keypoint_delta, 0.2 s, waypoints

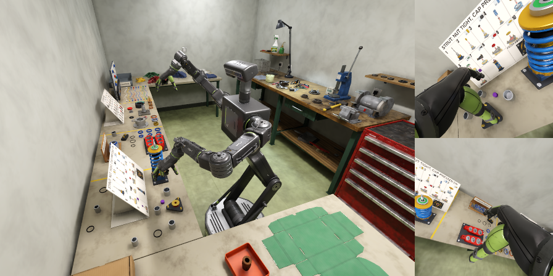R -268 405 1300, 0 100 0, -99 0 -15, 96, tips 15 -13 123, 24 106 124, 6 106 125, -10 41 66, -22 39 60. L -232 757 856, 0 100 -1, 94 1 33, 96, tips 15 13 123, 23 -104 125, 6 -106 126, -10 -40 66, -22 -40 59. Base. Camera 929, 0 51 86, 100 0 0

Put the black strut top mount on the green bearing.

R500500500500501500499500501t500500500i500500500m500500500r500500500l500500500 L520533464500500500501500498t500500501i500498499m500500500r500500500l500500500 B500500500
